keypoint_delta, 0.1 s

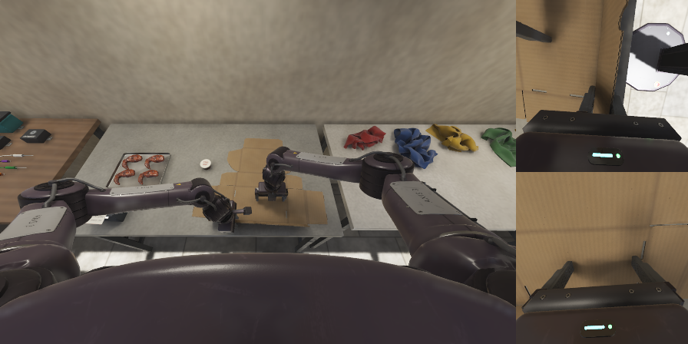R 58 740 326, 0 100 1, 100 0 -1, 110. L -94 720 213, 18 98 8, -4 9 -100, 25. Base. Head 0 57. Camera 1555, 0 84 54, 100 0 0

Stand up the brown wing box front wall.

R502509498495499498504499501 L499500501502497524500501475 B500500500 E499500
